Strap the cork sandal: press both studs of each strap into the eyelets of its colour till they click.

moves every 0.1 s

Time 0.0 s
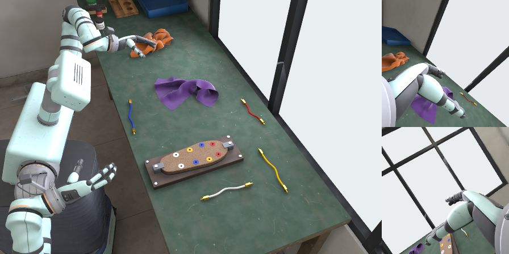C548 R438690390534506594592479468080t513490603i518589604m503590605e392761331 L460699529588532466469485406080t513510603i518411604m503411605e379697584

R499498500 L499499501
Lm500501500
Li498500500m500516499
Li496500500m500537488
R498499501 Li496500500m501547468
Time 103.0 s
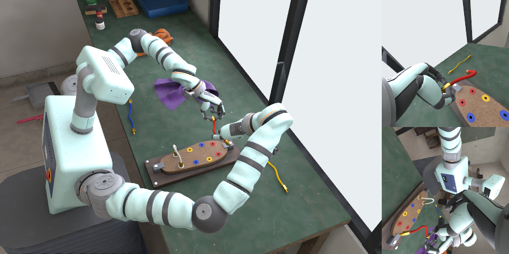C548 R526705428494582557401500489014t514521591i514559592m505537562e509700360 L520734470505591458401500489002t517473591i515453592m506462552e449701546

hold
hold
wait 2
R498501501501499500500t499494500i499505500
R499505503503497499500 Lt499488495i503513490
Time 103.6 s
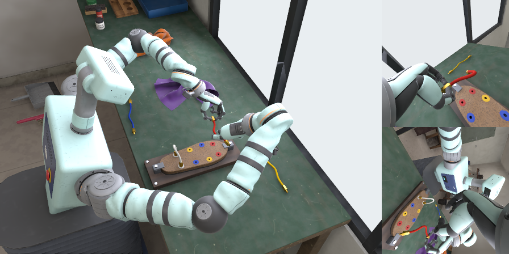C548 R526705428494582557401500489015t514520591i514559592m505537562e509700360 L520734470505591458401500489002t517473591i515453592m506462552e448701546

R501511507507492498500
R503518510511488498500
R505524512514486498500
R505526514516485498500
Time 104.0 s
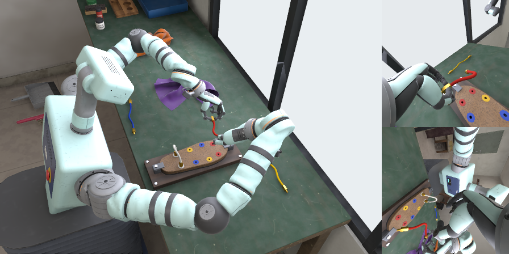C548 R528713432485572568404506473023t513515591i513564592m505537562e511705362 L520734470505591458401500489003t516473592i516453591m506462552e449701546

R505526514517485497500
R505526514517484497500
R506527514516484497500 Lt500486493i503512492
R506527515516485497500
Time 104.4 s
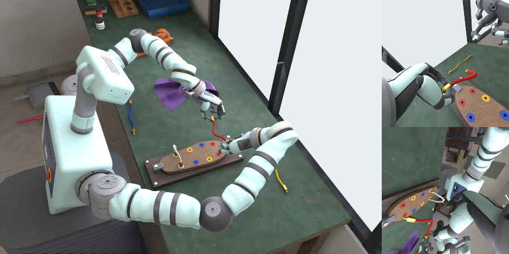C548 R531725439470554578413519454023t513515591i513564592m505537562e514712367 L520734470505591458401500489003t516473592i516453591m506462552e448701546

R505527515516485496500
R504525515516485496500
R502522516514487497500
R499519517511489498500
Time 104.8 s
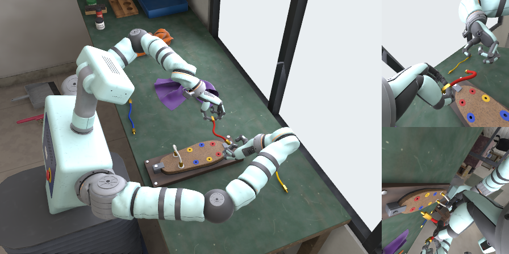C548 R533736446454537581426534442023t513515591i513564592m505537562e516716376 L520734470505591458401500489003t516473592i515453592m506462552e448701546

R494514516507494498500
R491508515503498499500t501503500i501497500
R491504512t501505500i501495500
R492502508i501495500
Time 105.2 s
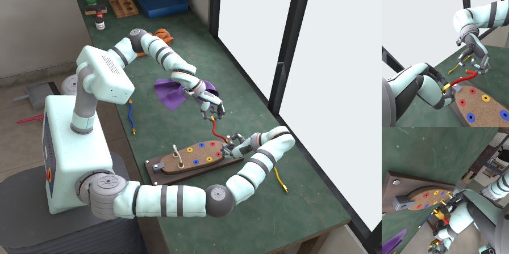C548 R531741452449532580430539440021t513516591i514562592m505537562e516720381 L520734470505591458401500489003t516473592i515453592m506462552e448701546

R494501505i500495500
R496499502t500502500i500495500
Rt500502500i500495500
R498499500t501503500i501495500
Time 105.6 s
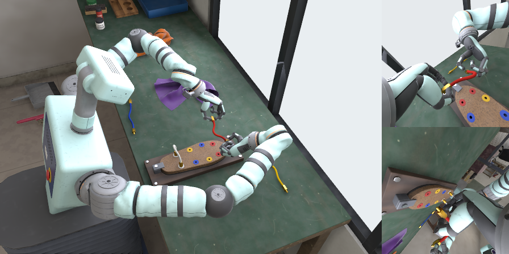C548 R529742454449532580430539440013t514520591i514555592m505537562e516720381 L520734470505591458401500489003t516473592i515453592m506462552e448701546

R498499500t501503500i501495500
Rt501503500i501495500
Rt500504500i500495500
Ri500495500
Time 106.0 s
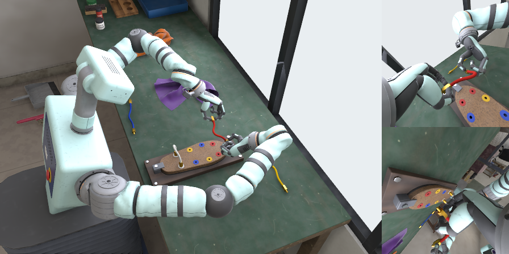C548 R529742454449532580430539440006t515524591i515550592m505537562e516721381 L520734470505591458401500489003t516473592i515453592m506462552e448701546

Rt500504500i501494500
Rt500499499i500499499
Rt500501498i500497498
Rt500504497i500496496m500500497
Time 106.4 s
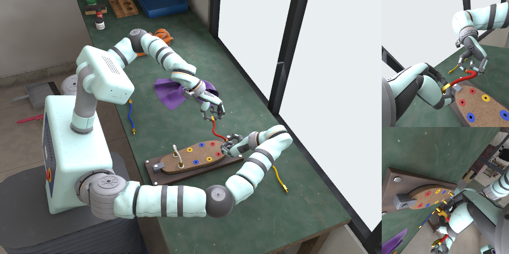C548 R529742454449532580430539440004t515525591i515548592m505537562e516721381 L520734470505591458401500489003t516473592i515453592m506462552e448701546

Rt500506497i501495497
hold
Rt501506498i501493497m500500497
hold
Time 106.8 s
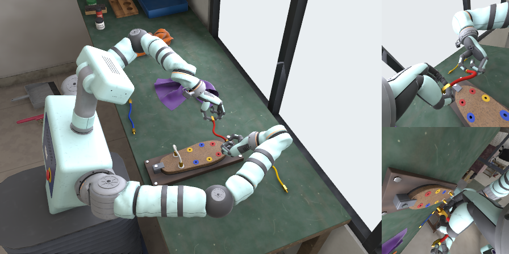C548 R529742454449532580430539440003t515526590i515547592m505537559e516721381 L520734470505591458401500489003t516473592i515453592m506462552e448701546

Rm500500497
hold
Rm500500498
hold
Rm500500498
hold
R497498500
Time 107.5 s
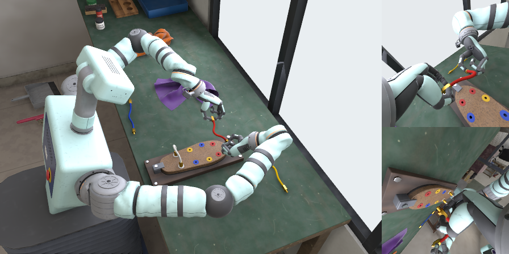C548 R529742454449532580430539440003t515526590i515547592m505537554e516721381 L520734470505591458401500489003t516473592i515453592m506462552e448701546

Rm500501499
R497499499
hold
hold
hold
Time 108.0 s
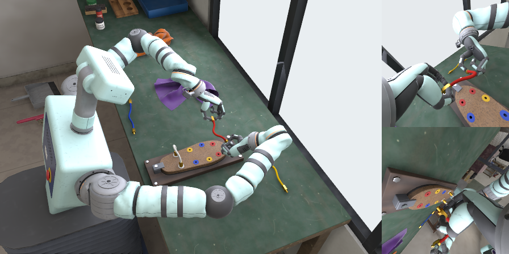C548 R529742454449532580430539440004t515526590i515547592m505538553e516721381 L520734470505591458401500489003t516473592i515453592m506462552e448701546

R497498500499501500500t501509496i502491494
R496497501497502500500t501512494i502488492 L499499499499499500500
R495496501493505501500 L499500497497498499500t499486492
R494494501489508502500t501513494i502487492 L499501496495497499500
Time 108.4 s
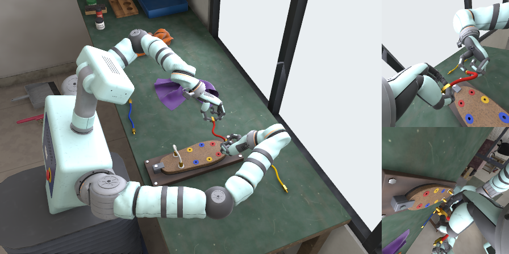C548 R528741454454538580426534441002t515527590i517546592m505538553e516721380 L520734470506589455401500487003t515473592i515453592m506462552e449701546

R493493502486509502500 L499502495493497499500
R492493503485510502500 L499502495493497498500
R491493503484511503500 L499502495493496498500
R492493503484511503500 L499502494493496499500
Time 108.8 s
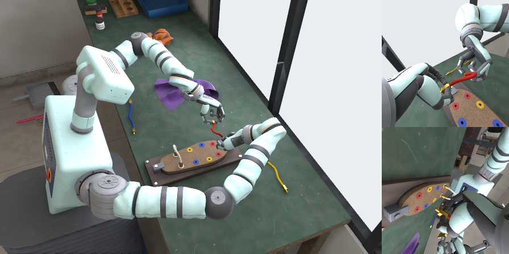C548 R526739455464555576417517448002t514527590i516546592m505538553e516720379 L520735467510584446402500482002t514472591i515452592m506462552e449705547

R492493503485511503500 L499502494493497498500t501488494
R492493503485511502500 L499503494493497498500
R493493503485510502500 L500503494493496499500
R494494503487509502500 L500502495494497499500
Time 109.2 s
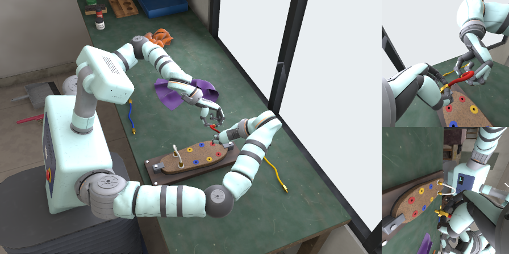C548 R524737456472568568410505458002t513527590i516546591m505538553e516718380 L520737465514578439403500477002t512472590i515452593m506462552e449710548

R495496503491506502500t505512494 L499501497496498499500
R496497502495504501500 L499500498
hold
hold
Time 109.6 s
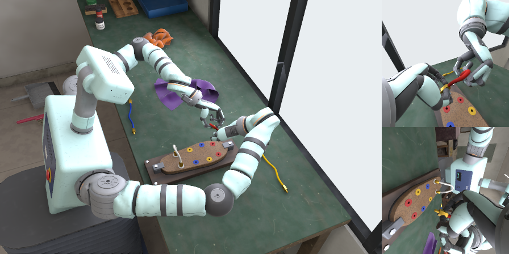C548 R523737456475573563407500464002t514527590i516545591m505538553e516718381 L521737464516575436403500475002t511472590i515452593m506462552e449712548

hold
Lt505488495
L499499499
R498501500 L499500499
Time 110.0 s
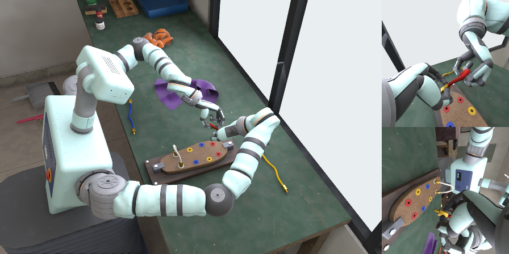C548 R523737456475573564407500464002t514526590i516545591m505538553e516718380 L521737464516575436403500475002t512472590i515452593m506462552e449712548

R499504500 L499503500500499500500
R499508500502500501500 L499507500498499499500
R498511500504500501500 L499510500497500499500
R498512500505500502500i502489494 L499512500495500499500
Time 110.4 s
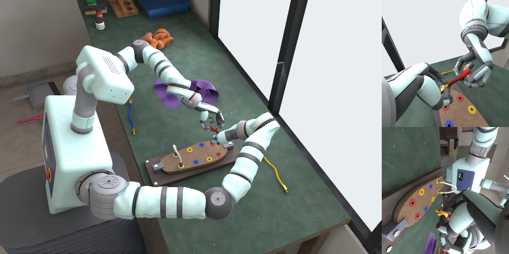C548 R523741456474570566407500464002t514526590i516545591m505538553e516721379 L521741464517572433403500475002t512472590i515452593m506462552e448715549

R499513499506500502500 L499513500494500498500
R499514499506500502500 L499514500494500498500
R498513499506500503500 L499514500494500498500
R498513500507500503500 L499514500493500498500
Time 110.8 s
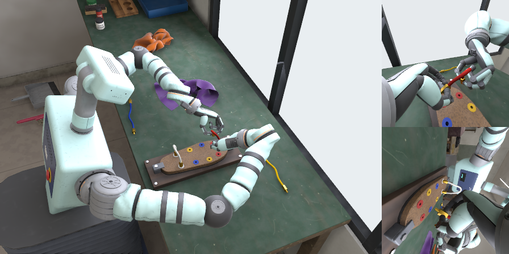C548 R523747456471562573407500464002t515526590i516545591m505538553e516727377 L521748464519565426403500475003t513473590i515452593m506462552e446724551

R499513500506500502500 L499513499494500498500
R499512500505500501500e499515501 L498512499495500499500t504488495i503513490
R498510500504500501500 L498510499496500499500
R498507500 L499507499
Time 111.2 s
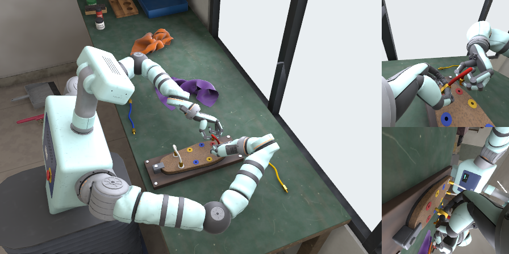C548 R523752456470556577407500464002t516526590i516546591m505538553e515733375 L521753464520559422403500475003t514473590i516452592m506462552e444732552

R498504500 L499504500
R498502500 L499502500
L499501499
R499500500
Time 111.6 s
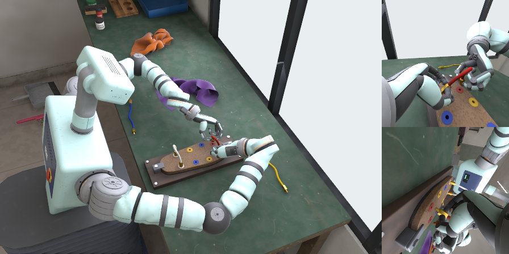C548 R523753456470556577407500464002t516526590i516545591m505538553e515734375 L521754464520559422403500475003t515473590i516452592m506462552e444734552

hold
hold
R498498500
hold
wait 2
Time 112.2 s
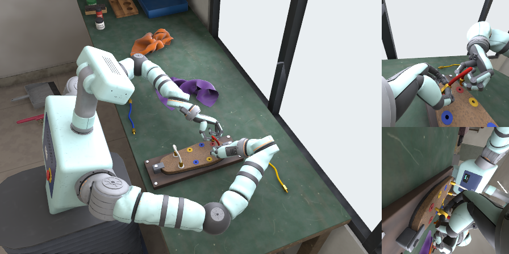C548 R524754456470556577407500464002t516526590i516545591m505538553e515734375 L521754464520559422403500475003t515473590i516453592m506462552e444734551

hold
hold
hold
R498498500499500500500t502512495i502490495 L499498499501500500500t503489496i502512491
R498497501498500499500t502511496i502491496 L499498499502500501500t503490497i502511493
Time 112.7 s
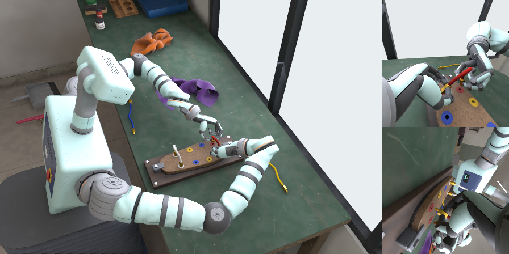C548 R523754456470556577407500464002t516526590i516546591m505538553e515734375 L521754464520559422403500475003t515473591i516453592m506462552e444734551

R498496502496500498500t501510496i501492496 L499496498505500501500t503491497i502510493
R498496502493500497500t501509496i501493496 L500495498508499502500t502492498i501509494
R498495502491500497500 L500494497511499503500
R497494503490500496500t501508497i501494497 L500494496512500503500t501492497i502508495
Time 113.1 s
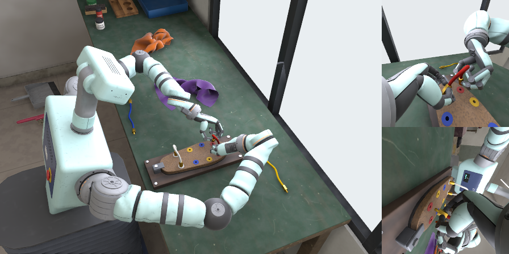C548 R523752457472564571407500463003t516526591i516546591m505538553e516730377 L521753463519568429403500475003t516474592i515453592m506462552e447727550

R497494504490500496500 L500494496513500503500
R497494504490500496500 L500493496513500503500t501493497i501507495
R497494503491500496500 L500494496511500503500
R498495503492500497500t500508496i502493496 L500495497510500503500
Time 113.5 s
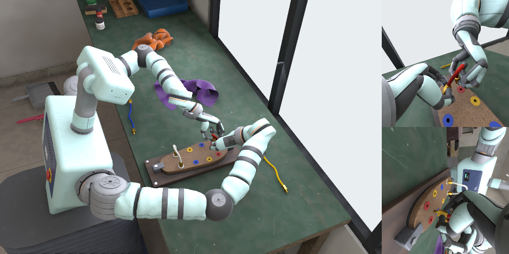C548 R523751458476575561407500463003t515526591i516546592m505538553e516725381 L521752462515580442403500475004t515474591i515453591m506462552e452718546

R498496502494500498500 L500496498507500502500i502507496
L500497499504500501500
R498498501499501499500 Li501507496
R498499500 L499498499
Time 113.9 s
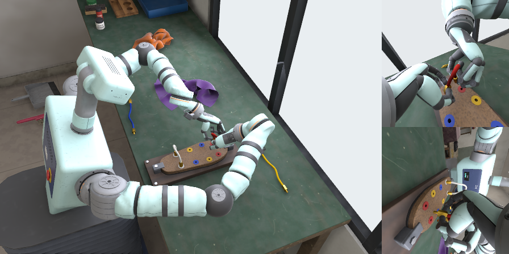C548 R523750458477579557407500464003t514526591i518546592m505538553e516723383 L521751462514584447403500475004t515474591i517453591m506462552e454714544

R498499500
hold
hold
R498499500t501509496i499492496 Lt502489496
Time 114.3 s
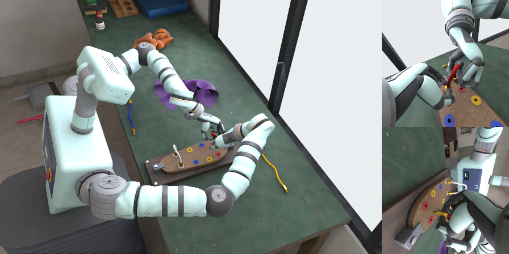C548 R523750458478579557407500464003t514526591i518546592m505538553e516723383 L521751462514584447403500475004t515475592i515453591m506462552e454714544

Rt501513494i500489494 L499499500t502486494i502510494m500500501
R499500499502500500500i501488493 L499499501498499499500t503485493
R499500498504500501500t502514494 L498500501495499499500t503486493i502511493
R499500498506500503500 L498500501492500498500i501512492
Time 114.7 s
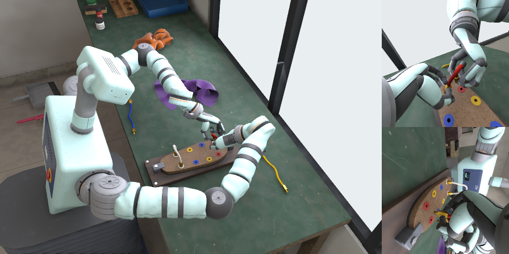C548 R523751458477576561407500464003t514526591i516546592m505538553e516724382 L521751462515581443403500475003t515474592i517452592m506462553e453716545

R499500498508500504500 L498500502490500497500
R499500498509500503500 L498500503489500497500
R499500498509500503500 L498501502489500497500
R499500497509500504500 L498501502489500497500
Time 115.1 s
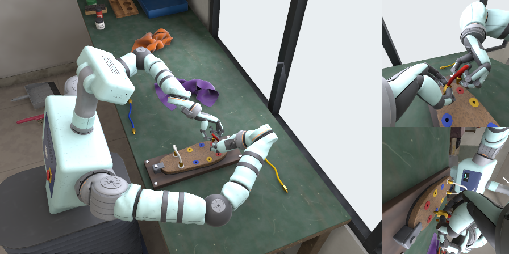C548 R523751457472566570407500463003t514526591i516546592m505538553e516728378 L521752463518570431403500475003t516474592i515453592m506462553e449724549

R499500497509500504500 L498500502489500497500i503511493m500500499
R500500498508500503500 L498501501491500497500
R499501498506500502500 L499502501493500498500
R499503499 L499503501495500499500
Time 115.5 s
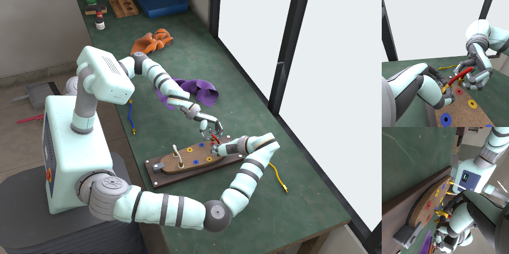C548 R524752456470557577407500463003t514526591i516546592m505538553e515732376 L521752464520560422403500475003t516473591i515453592m506462552e445732551

R498504499501500501500 L499505500
R498503500 L499503499
L499501499
hold
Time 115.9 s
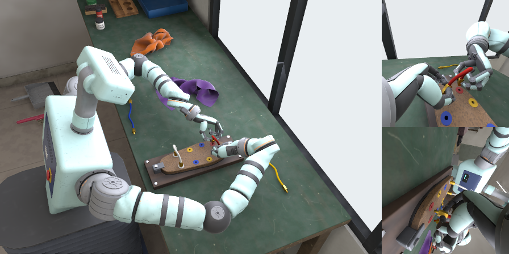C548 R524753457469556577407499463003t514526591i516546592m505538553e515733376 L521754464520559422403500475003t516473591i515453592m506462552e444734551

hold
hold
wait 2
R495501498 L501501498
R492504498 L502503497
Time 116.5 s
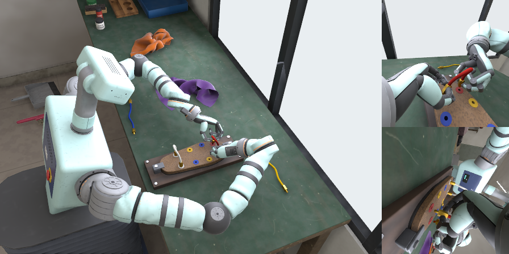C548 R523754456469556577407499463003t514526591i516546592m505538553e515734375 L521755463520559422403500475003t516473591i515453592m506462552e445734551

R494504498 L501504498
R497503499 L500503499
R498503500 L499503499
R498503500 L499503500
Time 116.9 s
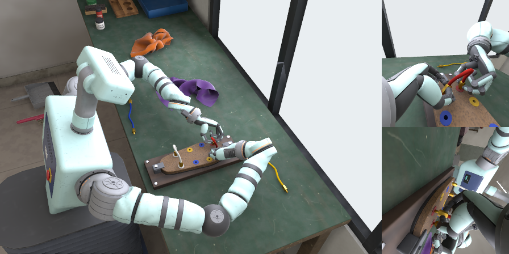C548 R522756456469556577407499463003t514526591i516546592m505538553e514735374 L522757463520559422403500475003t516473591i515453592m506462552e445736550

R500501499501500500500 L498501502498500499500
R502501499 L497500505495500499500
R502501499502500500500 L498501506493500498500
R502501499502500500500 L498501505492499498500
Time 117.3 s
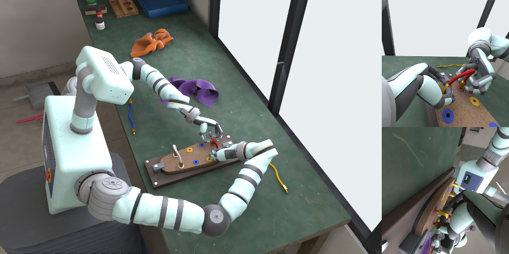C548 R523756456469554578407500463002t513527591i516546592m505538553e514735374 L521757464521553418403501476003t517473591i515453592m506462552e442739552

R502501498 L498502505493499499500t500488494
R502501498501501501500 L498502506494500499500
hold
L499501504499499500500
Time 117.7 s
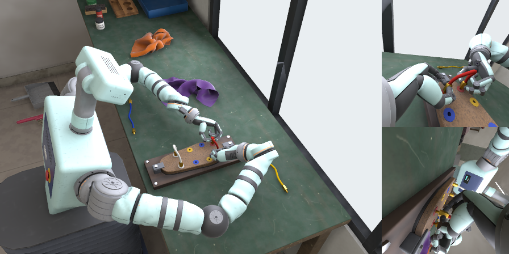C548 R523756455469553579407499464002t513527591i515547593m505538553e514736374 L521757465522546414403500475003t518473591i515452592m506462552e439743552

L499501503
R501501499 Lt498487493
hold
hold
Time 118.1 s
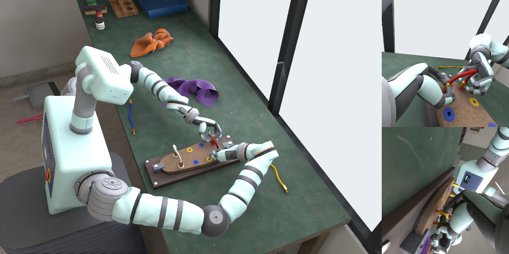C548 R523756455469553579407499464002t513527591i515547593m505538553e514736374 L521757465523546414403501475003t518473591i515452592m506462552e439744552

hold
hold
hold
hold
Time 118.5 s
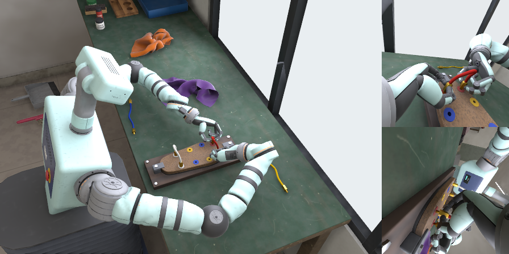C548 R523756455469553579407499464002t513527591i515547593m505538553e514736374 L521757465523546414403501475003t518473591i515452593m506462552e439744552

L499500502
L499498502t497488494i503513491
Ri503486491 L499496501
L499494500
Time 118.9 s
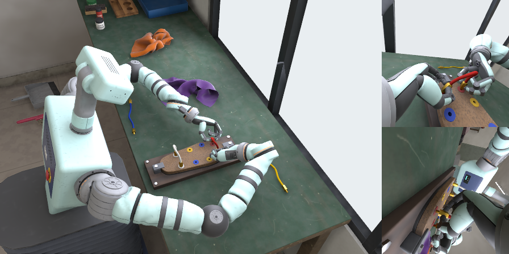C548 R523756456469553579407499464002t513528591i515547593m505538553e514736374 L520756465523546414403500475002t516472591i515452593m506462552e439743552

L500493498
L500495498
hold
R501501499
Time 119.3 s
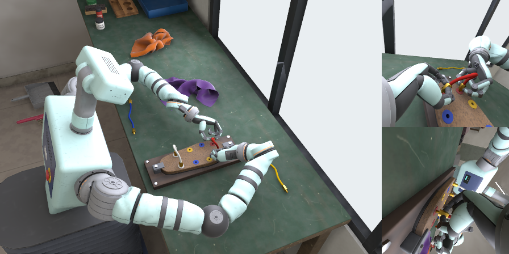C548 R523756455469553579407499464002t513528591i515547593m505538553e514736374 L520755465523546414403500475002t516472591i515452593m506462552e440743552

hold
hold
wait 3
L501499499
Lt499489495
